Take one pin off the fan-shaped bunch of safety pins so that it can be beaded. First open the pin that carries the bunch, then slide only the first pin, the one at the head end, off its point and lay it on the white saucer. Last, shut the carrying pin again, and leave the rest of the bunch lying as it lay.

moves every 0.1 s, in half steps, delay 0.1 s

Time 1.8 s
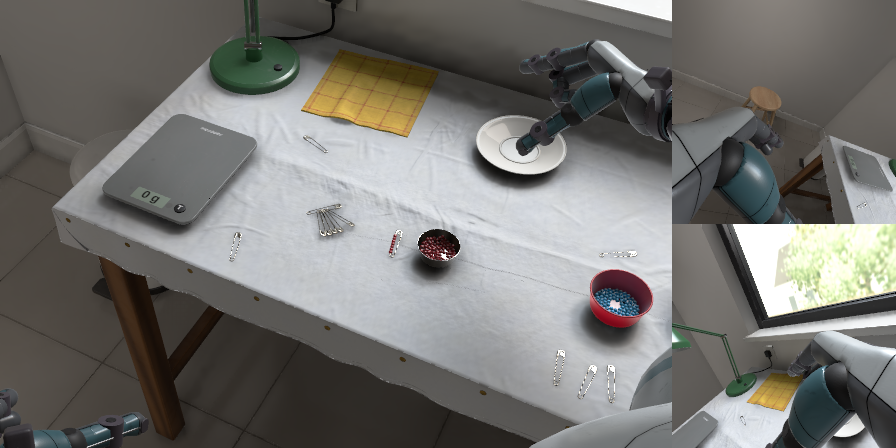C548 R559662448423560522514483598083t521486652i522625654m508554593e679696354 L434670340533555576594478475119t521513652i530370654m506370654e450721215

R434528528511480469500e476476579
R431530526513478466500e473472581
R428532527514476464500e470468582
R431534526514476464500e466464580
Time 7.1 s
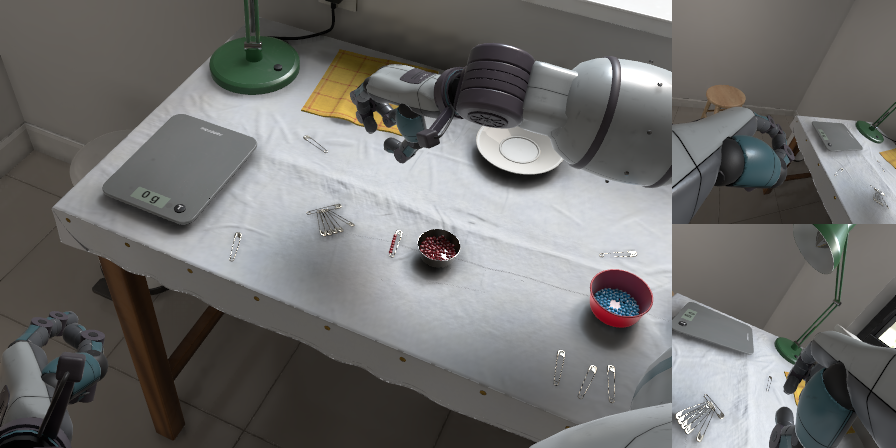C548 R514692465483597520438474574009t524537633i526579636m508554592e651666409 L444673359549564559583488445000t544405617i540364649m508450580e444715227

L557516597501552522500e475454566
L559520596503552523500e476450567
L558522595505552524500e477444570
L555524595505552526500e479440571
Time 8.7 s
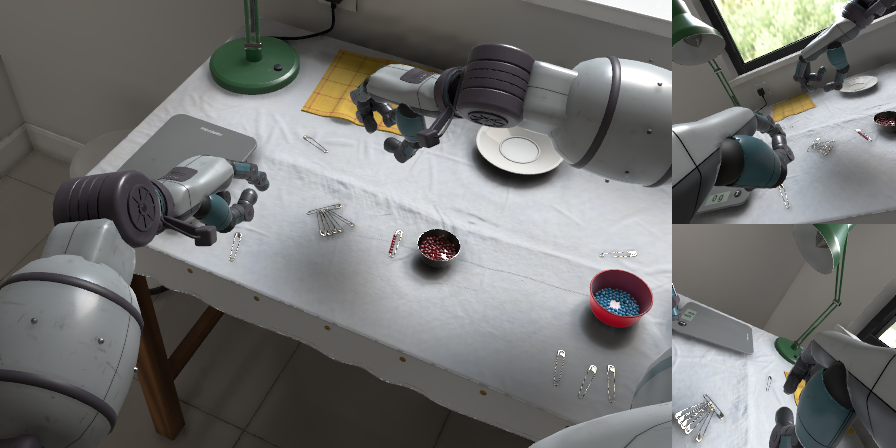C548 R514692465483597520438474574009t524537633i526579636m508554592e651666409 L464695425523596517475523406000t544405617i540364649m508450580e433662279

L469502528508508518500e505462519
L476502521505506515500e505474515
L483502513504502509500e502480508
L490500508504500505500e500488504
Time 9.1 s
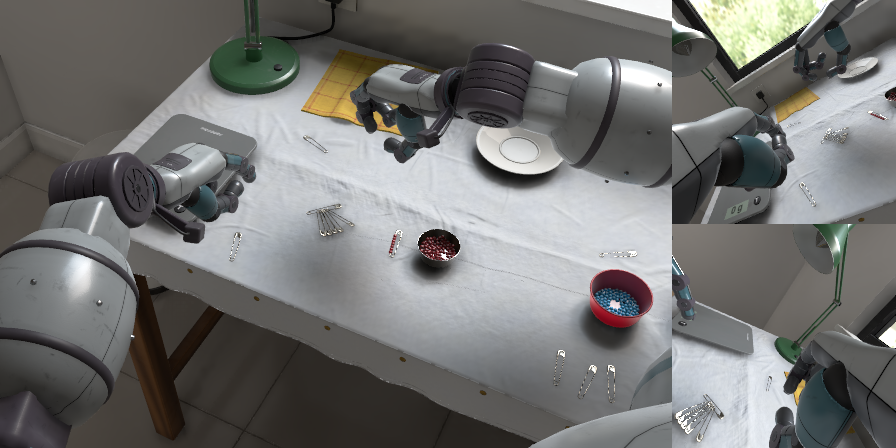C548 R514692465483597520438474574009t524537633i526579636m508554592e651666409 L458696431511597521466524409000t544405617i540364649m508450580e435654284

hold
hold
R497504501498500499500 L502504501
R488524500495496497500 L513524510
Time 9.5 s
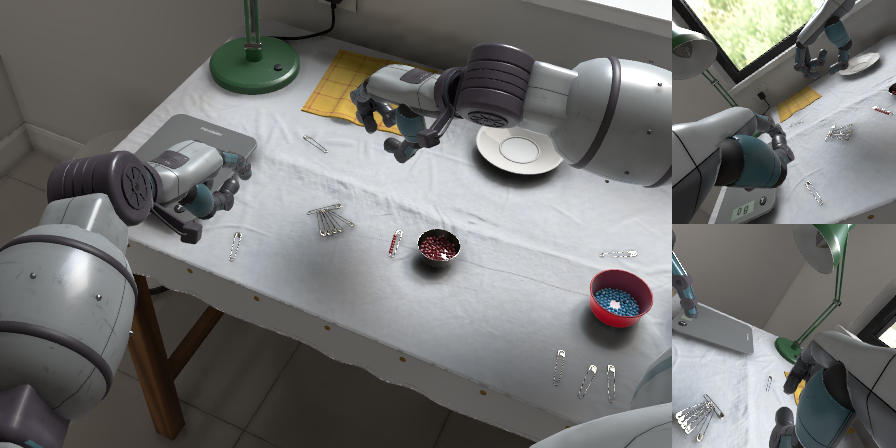C548 R514692465483597520438474574009t524537633i526579636m508554592e651666409 L456696432509597523465525410000t544405617i540364649m508450580e435653284

R477544500490492494500 L523546520
R471556501486490492500 L529558526
R471558501487490490500e470454531 L529556526499500502500
R470556499489492491500e468450530 L530556525e524520526
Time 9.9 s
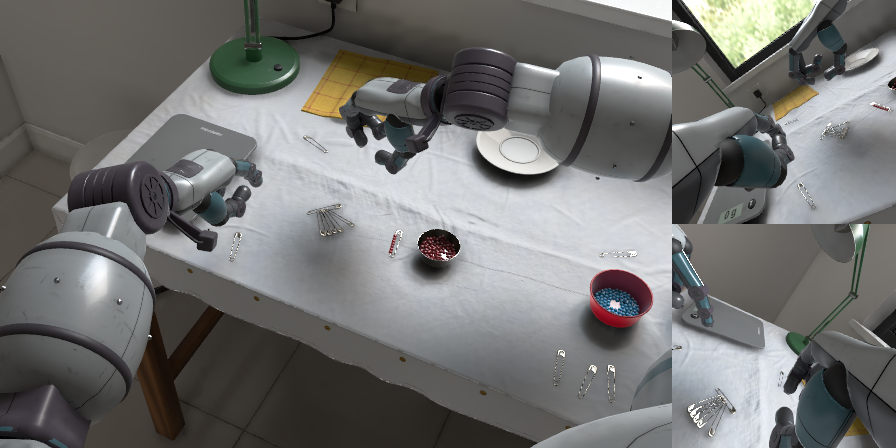C548 R510700465487598513434481573009t524537633i526579636m508554592e648661413 L460704436509597523465525410000t544405617i540364649m508450580e438657287

R470554499488492493500 L530552525e526520527
R470554499486490492500 L528554524e527526525
R472552500488490493500 L528554524e527528525
R483532501493494496500 L517532515
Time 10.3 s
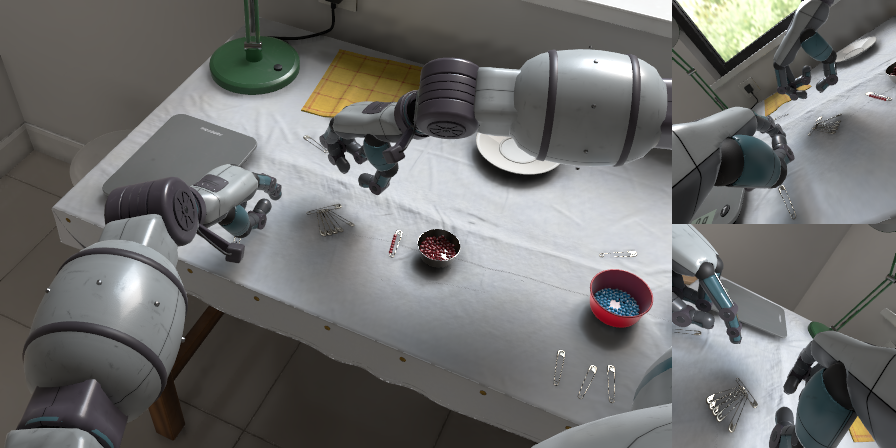C548 R505713464493600503428493569009t524537633i526579636m508554592e640650419 L466715441509597522465524409000t544405617i540364649m508450580e443663293

R496512500
L501498498
hold
Rt500499500i500502500
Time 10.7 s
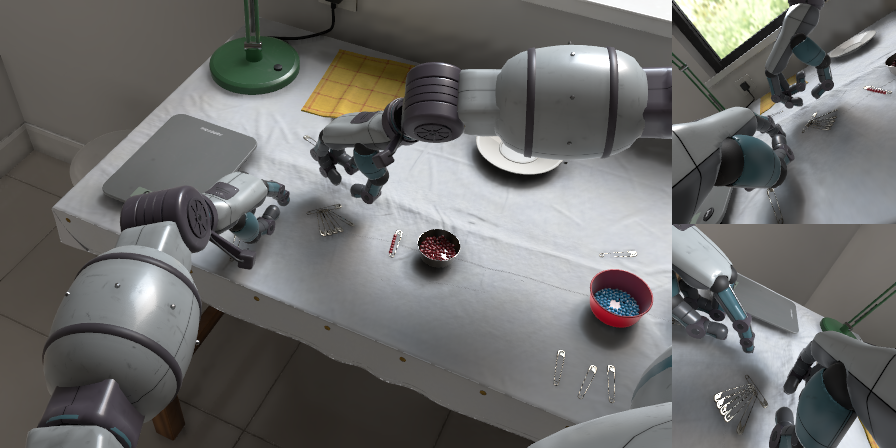C548 R503717464495600500426496567009t524537633i526579636m508554592e636646422 L468719443508597523465524409000t544405617i540364649m508450580e445665295

R496508500500496500500t500496500i499504500 L504504500
R491514495500492500500 L509504496
R489518491500490500500 L513504494
R490518494500492500500 L513504494
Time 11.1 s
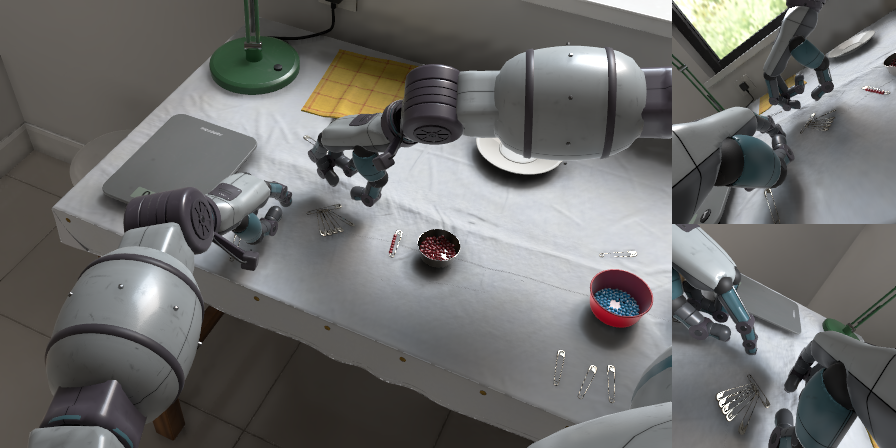C548 R502718464495600500424496565014t524534633i526583636m508554592e636646422 L470720443508597523465524409000t544405617i540364649m508450580e445665295

R489518496500492500500 L515504495
R491516495500490500500 L512504495
R493510496 L507502497
hold
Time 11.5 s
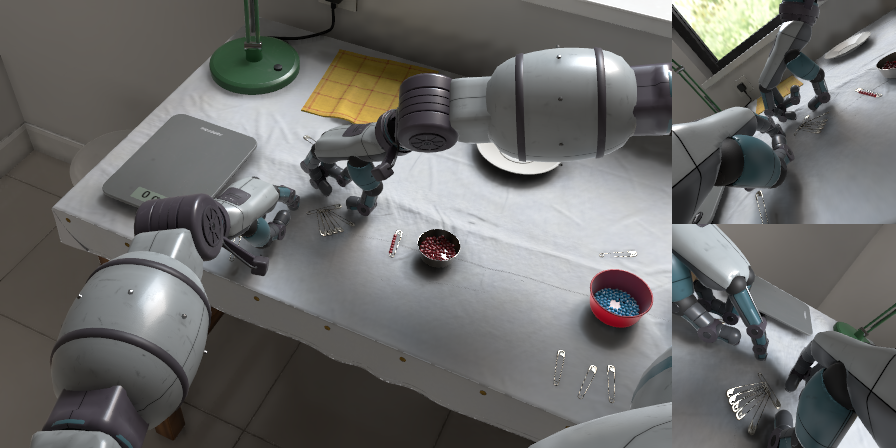C548 R500722462495600500420497560015t524533633i525583636m508554592e633643423 L472721442508597523465524409000t544405617i540364649m508450580e445665294

R500500500 L503500499
hold
hold
hold
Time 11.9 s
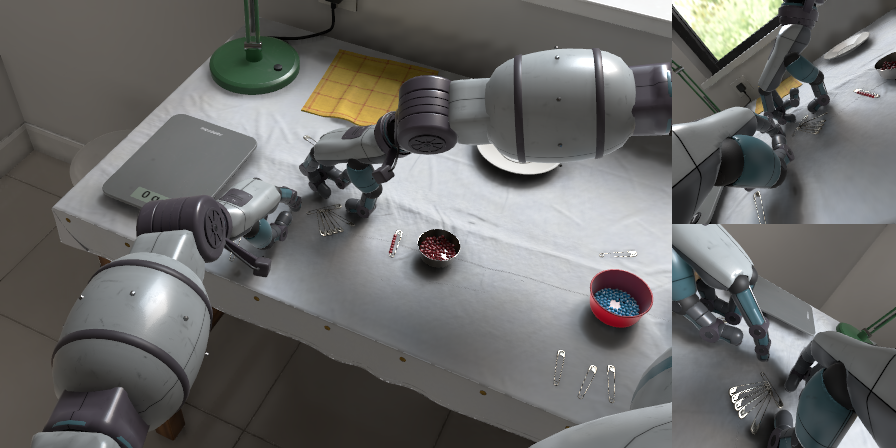C548 R499723462495600500420496559015t524533633i525583636m508554592e633643424 L473721441508597523465524409000t544405617i540364649m508450580e445665294

R498502499
hold
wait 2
R500502500
hold
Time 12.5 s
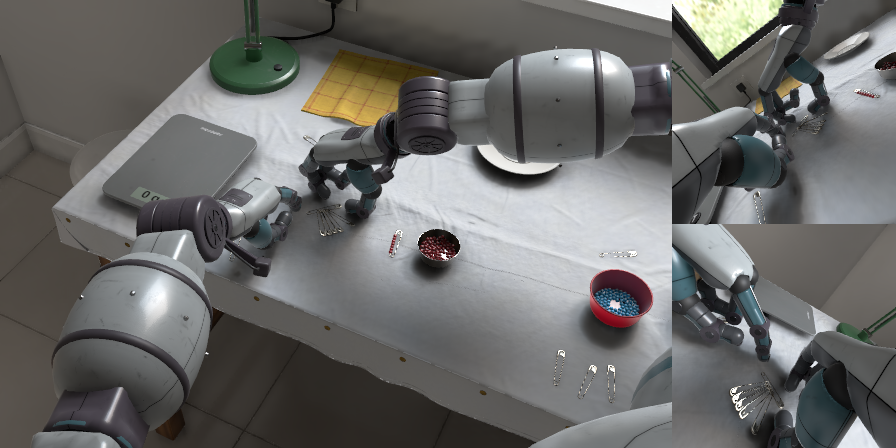C548 R499723462495600500420496559015t524533633i525583636m508554592e633643424 L473721441508597523465524409000t544405617i540364649m508450580e445665294

hold
hold
hold
R500502500
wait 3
R502502501
hold
Ri500501499
R500502500
Rt500499500 L504500500
L513500501
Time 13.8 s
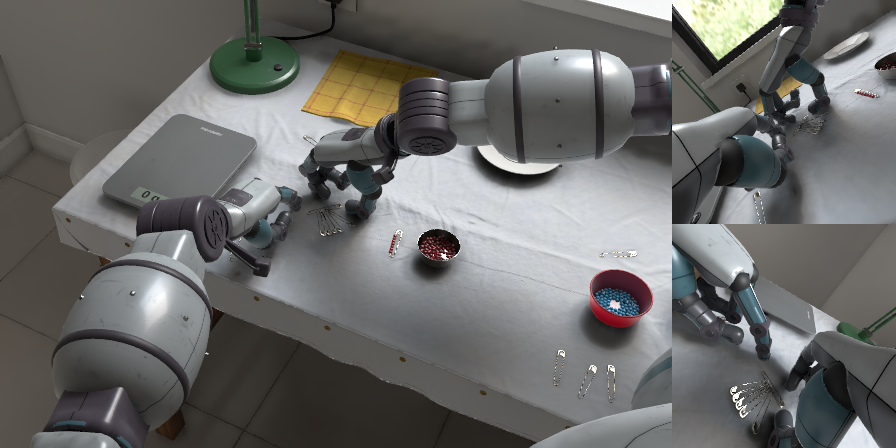C548 R499723462495600500420496559015t524533633i526584635m508554592e633643424 L473721441508597523465524409000t544405617i540364649m508450580e445665294

L520498502
L521498503
L518502501
L513510501
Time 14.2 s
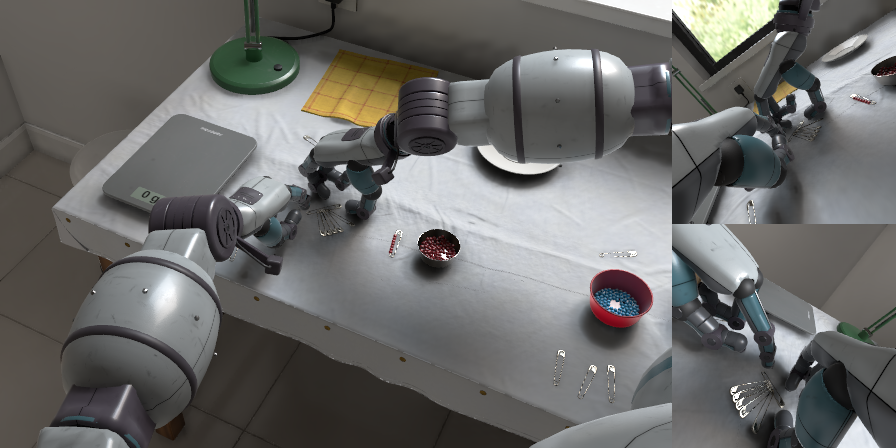C548 R499723462495600500420496559016t524533633i526584635m508554592e633643424 L477721442508597523465524409000t544405617i540364649m508450580e445665294

L507510500
Rt500499501 L504506500
hold
L500500500
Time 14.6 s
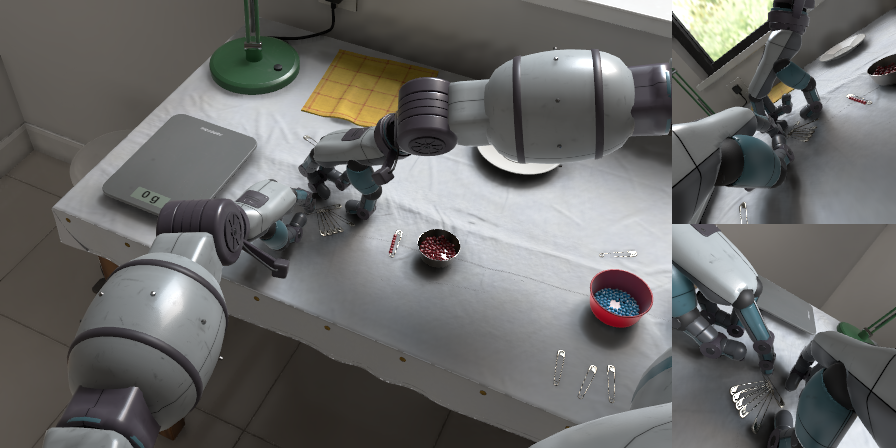C548 R499723462495600500420496559016t524533633i526584635m508554592e633643424 L478722442508597523465524409000t544405617i540364649m508450580e445665295

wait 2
L499502502
hold
L500502500
hold
Rt499499501 L500502500
hold
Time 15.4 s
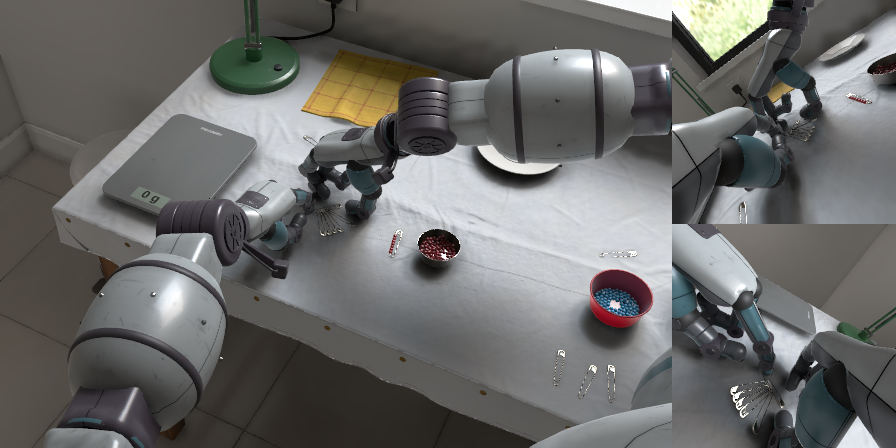C548 R499723462495600500420496559016t524533633i526584635m508554592e633643424 L478723442508597523465524409000t544405617i540364649m508450580e446666295

hold
hold
Rt500499501
hold
L500502500
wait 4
L500502500
hold
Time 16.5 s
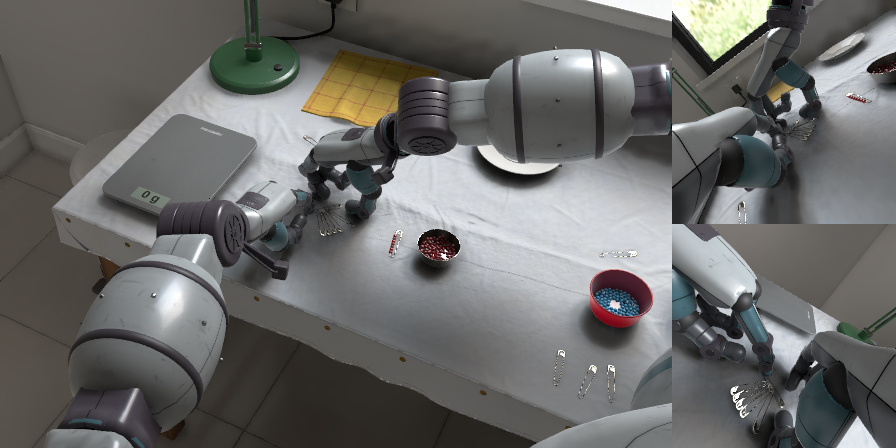C548 R499723462495600500420496559016t524533633i526584635m508554592e633643424 L478723442508597523465524409000t544405617i540364649m508450580e446666295

hold
hold
hold
L500502500
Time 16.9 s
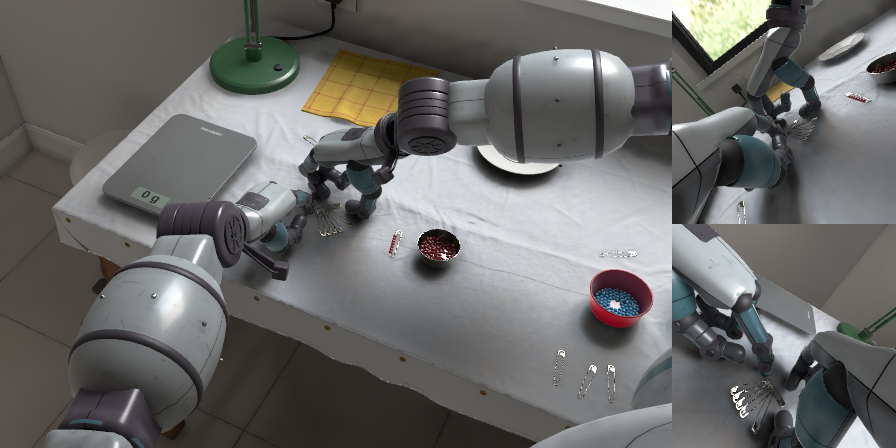C548 R499723462495600500420496559016t524533633i526584635m508554592e633643424 L478723442508597523465524409000t544405617i540364649m508450580e446666295

hold
Rt500499500
L499502502
hold
hold
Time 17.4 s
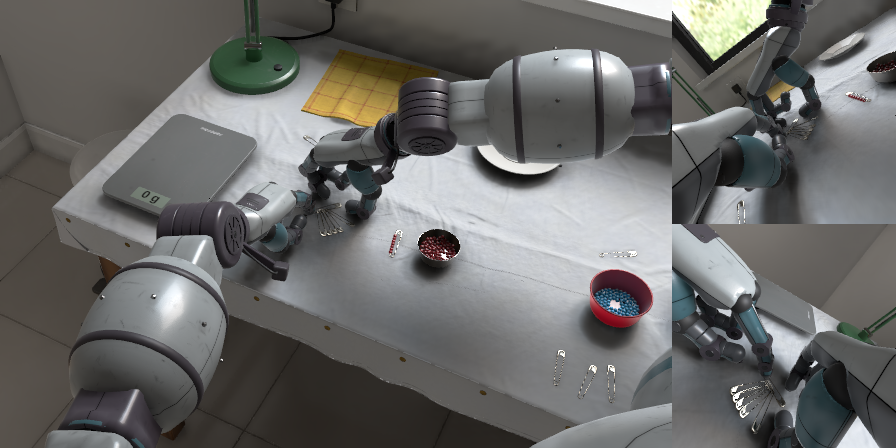C548 R499723462495600500420496559016t524533633i526584635m508554592e633643424 L478724442508597523465524409000t544405617i540363649m508450580e446666295

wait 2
L500502500i500501501
hold
L500504500
Rt500499501
Li500501500
hold
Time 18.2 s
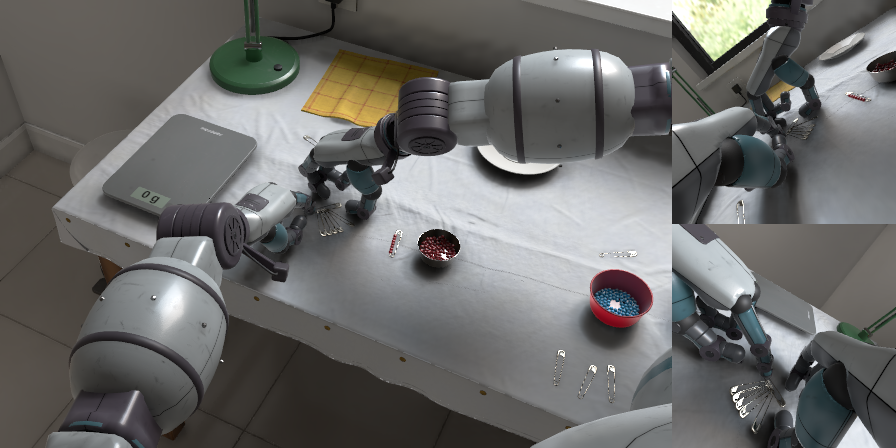C548 R499723462495600500420496559016t524533633i526584635m508554592e633643424 L478724442509597523465525410000t544405617i540363650m508450580e446667295

hold
L500496500
L502492501497502501500i500502501
hold
L503498502i500501500
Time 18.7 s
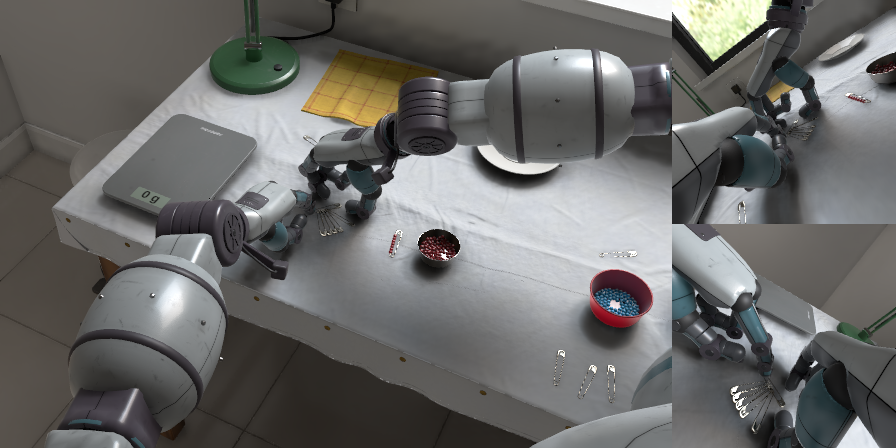C548 R499723462495600500420496559016t524533633i526584635m508554592e633643424 L478723442509597522464524410000t544405617i540364650m508450580e446666295

L502502501i500499500
L500504500
hold
hold
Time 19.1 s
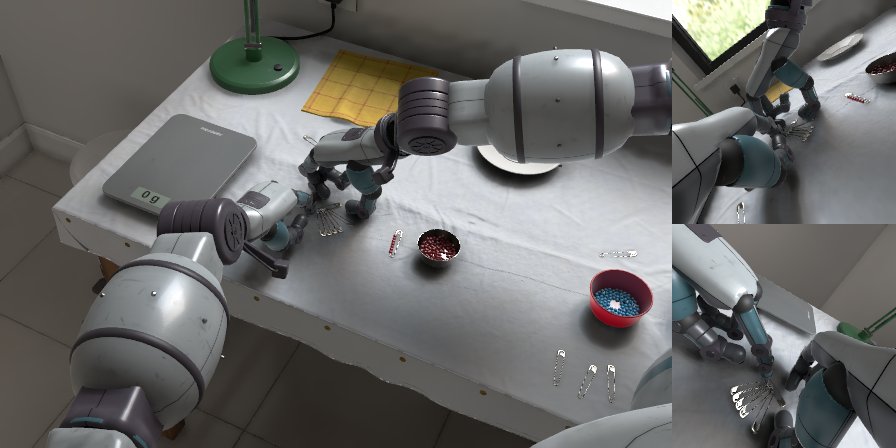C548 R499723462495600500420496559016t524533633i526584635m508554592e633643424 L479723442509597522464523410000t544405617i540363650m508450580e446666295

Li500499499
hold
Li500500499
L500506500i500501500
L500510500
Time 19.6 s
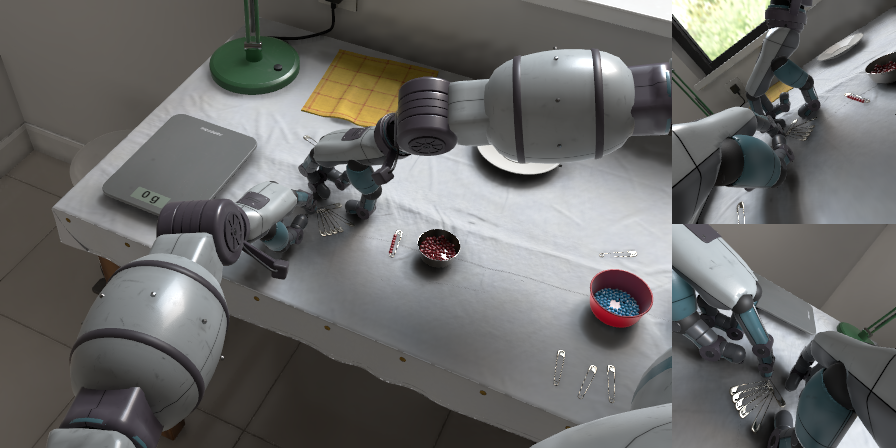C548 R499723462495600500420496559016t524533633i526584635m508554592e633643424 L479723442509597522464523410000t544405617i540363649m508450580e446666295

L500512500i500501501
L499512497
hold
L498510499i499505502
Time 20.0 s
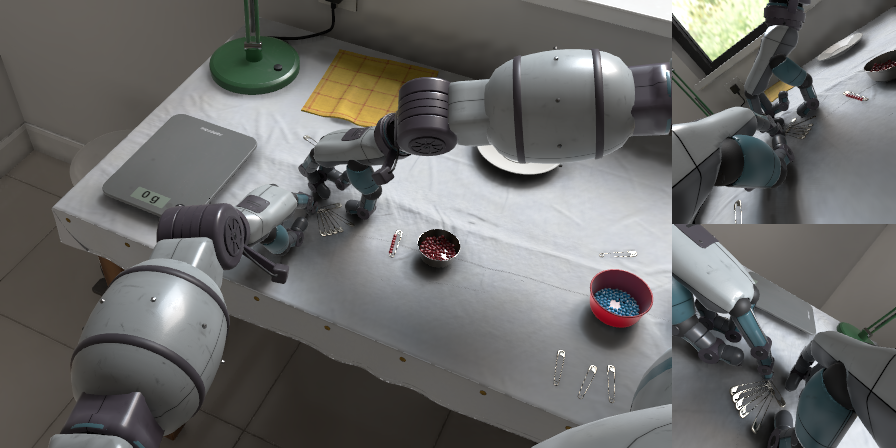C548 R499723462495600500420496559016t524533633i526584635m508554592e633643424 L479724441509597523464524410000t544405617i541360648m508450580e446668295

L498512499i499506502
L498514499i499507503
Li499508503
L498514499
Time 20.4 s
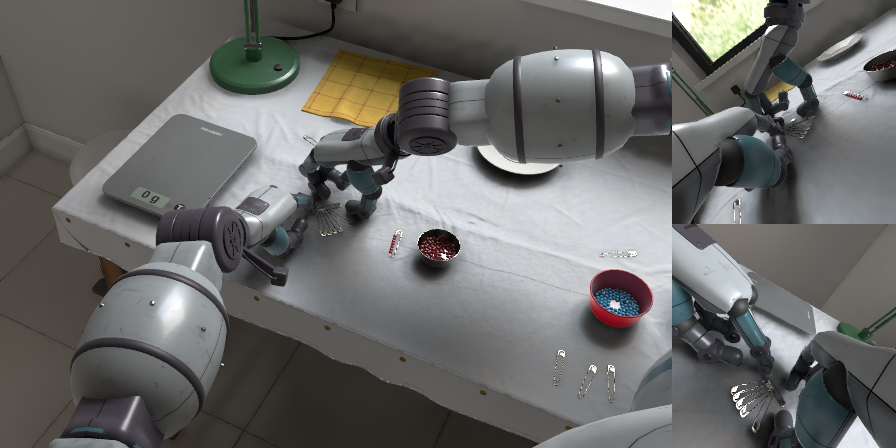C548 R499723462495600500420496559016t524533633i526584635m508554592e633643424 L479725441510597524465525410000t544405617i540359648m508450580e446669294

Li499510504
Rt500499500 L497514498i499510504
Li499511504
Li499512504
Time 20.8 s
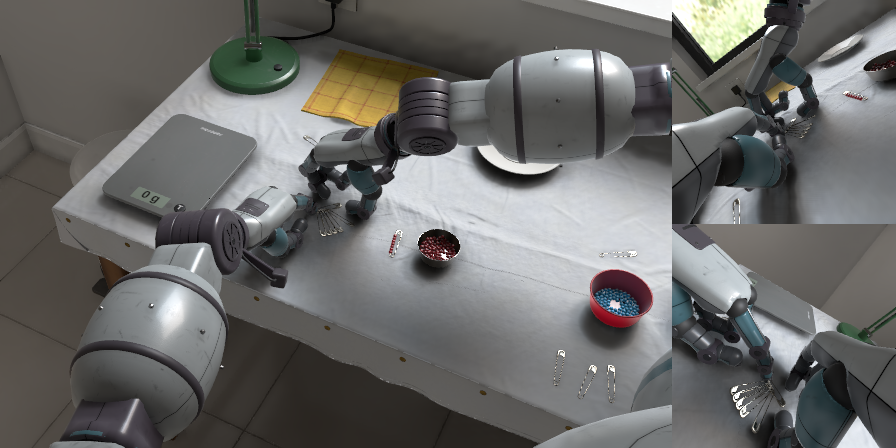C548 R499723462495600500420496559016t524533633i526584635m508554592e633643424 L479725441510597524465526410000t544405617i540360648m508450580e446669294

Rt500499500 L498514499i499513505
hold
Li499513505
hold
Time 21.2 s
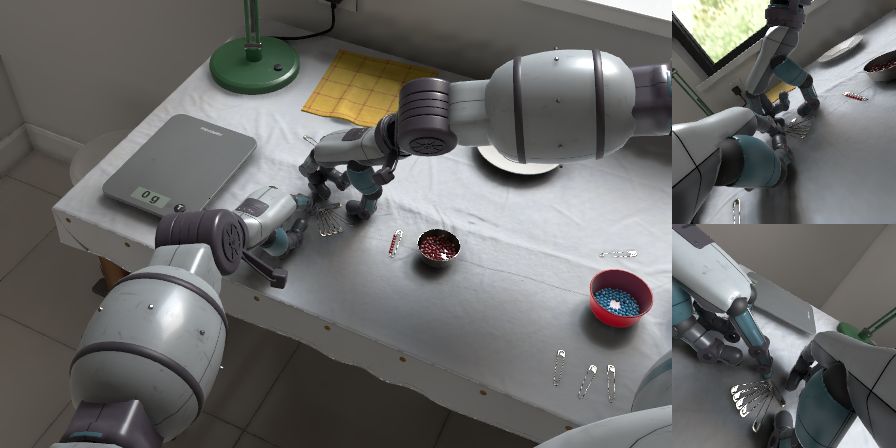C548 R499723462495600500420496559016t524532633i526584635m508554592e633643424 L479725441510596525465527410000t544405617i540361649m508450580e446669294

Li499513504
R497502501500498500500t500504500i500497501 Li499513504
R497502498500494500500t500505500i500496501 Li498513504
R498502496498492499500i501495500
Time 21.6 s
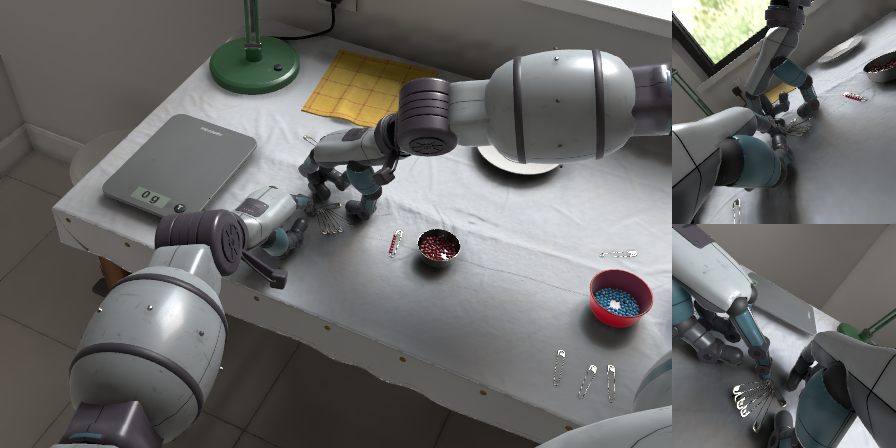C548 R499723462495600500419496558014t524534633i526583635m508554592e633643424 L479725441510596525465527410000t544405617i541363649m508450580e446670293

R498502496497494501500i501496500
R494502499499496502500 Li497513504
R491502499t500501500
R489502498t500498500i500499500
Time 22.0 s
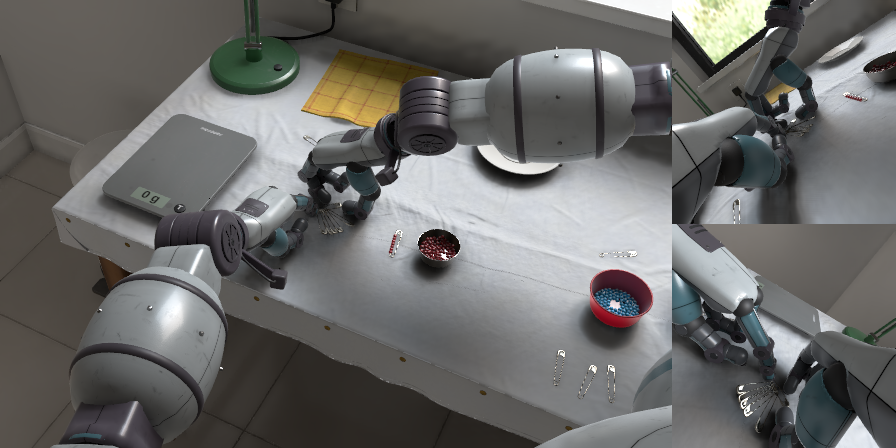C548 R498723461495600499417496555009t524537633i527578636m508554592e633643424 L479725441510596525465527410000t544405617i541363649m508450580e446670293

R489504498t501507497i501491496m500500498
R489504498t500501500i500499500m500500501
R490504501t500501500i500499500m500500501
R490502501i500501501m500500496
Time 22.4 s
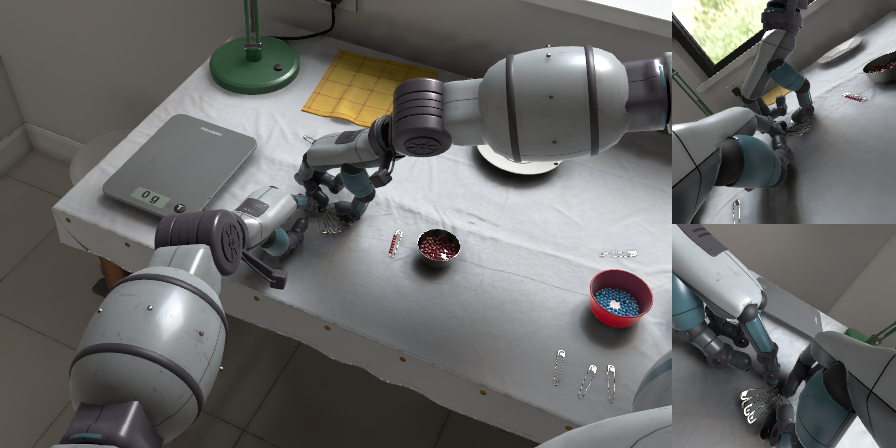C548 R496723460495600499417496555004t525540632i527574634m508554592e630641425 L479725441510596525465527411000t544405617i540364649m508450580e446670293

R488502500i499503501m500501500
Rm500500501
Rt500500501m500500503 Li497513504
R499504502
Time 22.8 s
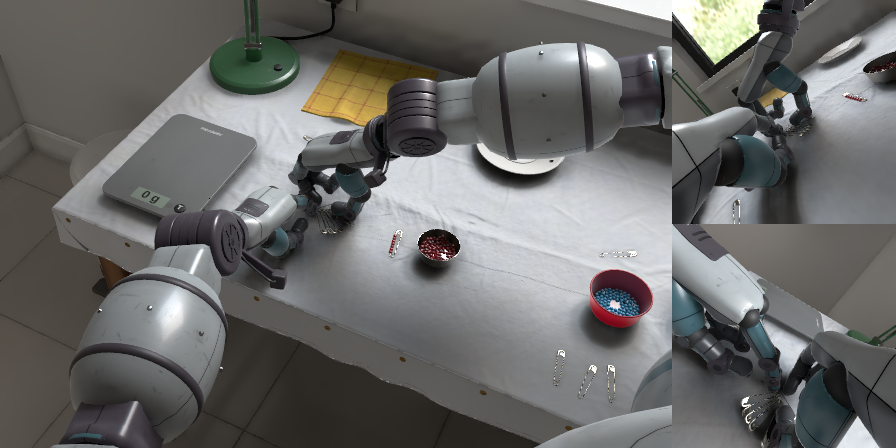C548 R495723460495600499417496555007t524539633i526577636m508554592e628639426 L479725441511596525465527411000t544405617i540364649m508450580e446670293

hold
hold
R499504502t500504500i501496500 Li498514504
R498504503t500505500i501495500
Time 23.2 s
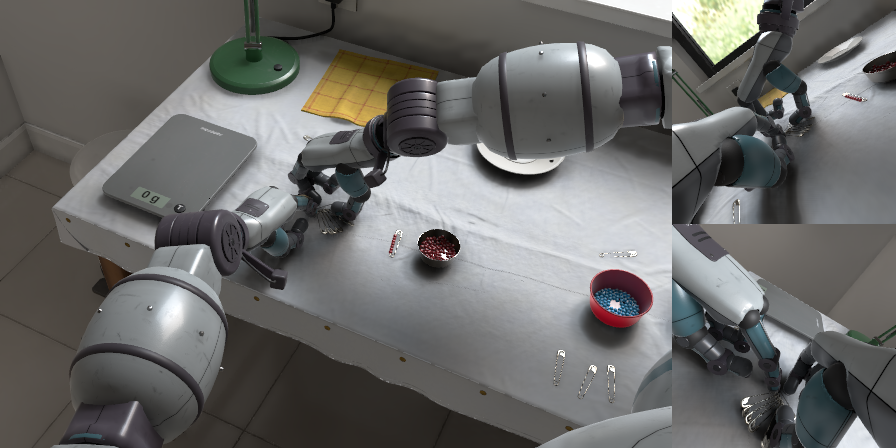C548 R495723460495600499417496555006t524539633i526578636m508554593e628639426 L479725441510596525464527411000t544405617i540364649m508450580e446670293

R497504505t500501500i501495500
R495502504501500498500t500499500i500495500
R495502504i500495500
R497504505i500495500
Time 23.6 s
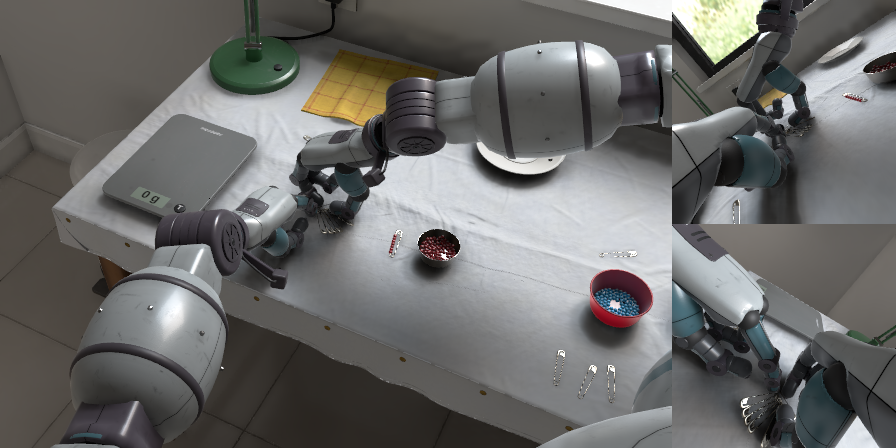C548 R494723460495600499417497555002t524540634i527571636m508554593e628638426 L479725441510596525465527410000t544405617i540364650m508450580e446670293

R497504505t500501500
Rt500504498i500498498m500500499
R498502503t500505498m500500497
Rt500506498i500497498m500500496
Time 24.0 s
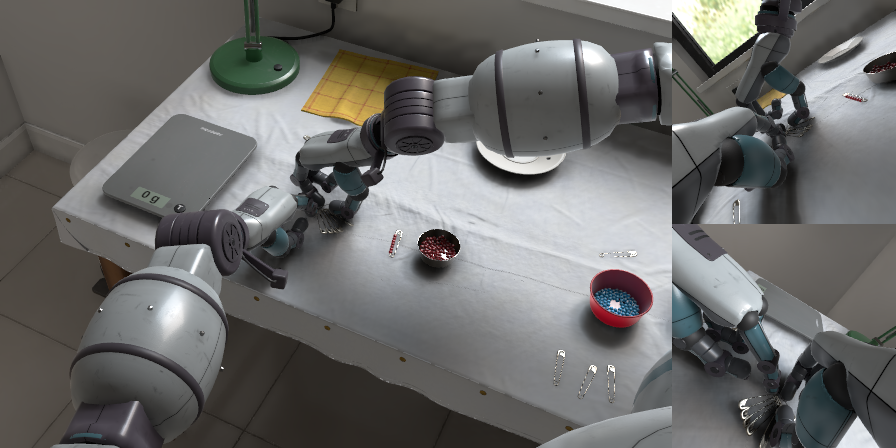C548 R494723461495600499417497555001t524540633i527568635m508554592e627637426 L479725441510596525465527410000t544405617i540364649m508450580e446670293

hold
R499504502m500500498
Rt500504499
Rm500500499
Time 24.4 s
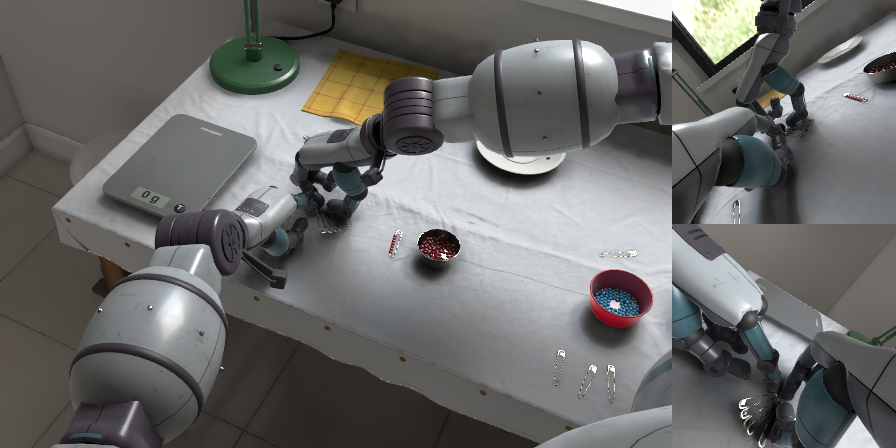C548 R494723461495600499417496555000t525543633i528567635m509554588e627637426 L479725441511596525465527410000t544405617i540364650m508450580e446670293

R499502502m500500499
hold
hold
hold
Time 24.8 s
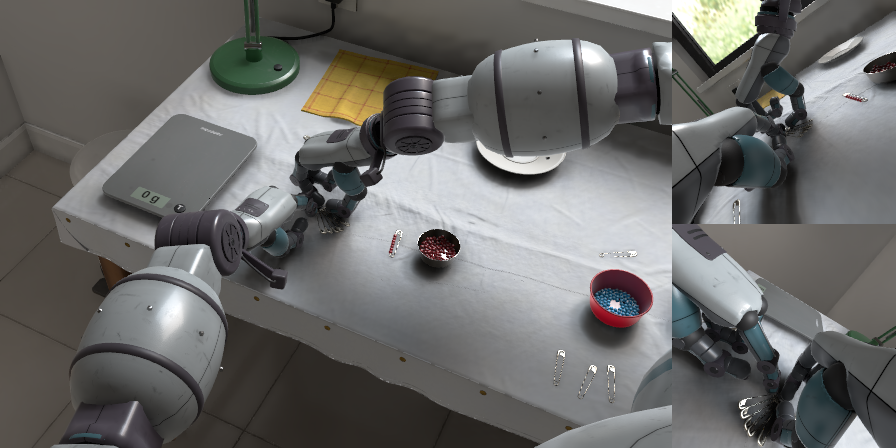C548 R494723461495600499417497555000t525544633i528567635m509554588e627637426 L479725441511596525465527410000t544405617i540364650m508450580e446670293

L497516498
hold
hold
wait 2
R499504502498496499500
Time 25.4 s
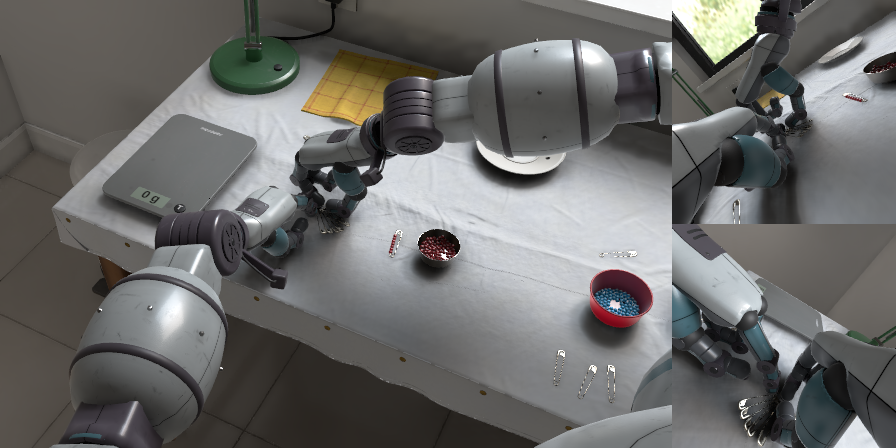C548 R494723461495600499417497555000t525544633i528567635m509554588e627637426 L479725441510596525465527410000t544405617i540364650m508450580e446670293

R499504502498486499500
R499504502500480500500
R499502502500484500500t499503499i501496499m500500499
Rt499504498
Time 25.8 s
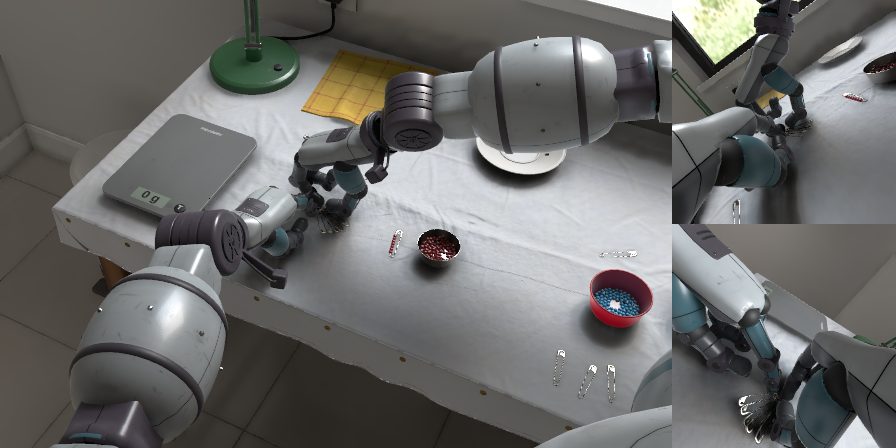C548 R494723461496600499412497548000t526544633i528567635m509554588e627637426 L479725441510596525465527410000t544405617i540364650m508450580e446670293

R500504500t499505498i501495498m500500498
Rt499506497i501494497
Ri501493496m500500498
hold
